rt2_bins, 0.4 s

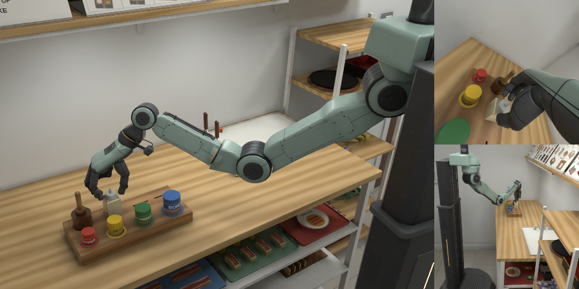R 432 656 129, 1 1 -100, 9 100 1, 43, tips 20 25 149, 31 87 150, 8 87 149, -13 48 80. Base. Camera -670 796 928, 79 -35 -51, -40 -92 2

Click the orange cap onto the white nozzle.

0 140 108 159 129 126 114 160 128 128 128 128 128 128 128 128 128 128 128 128 128 128 128
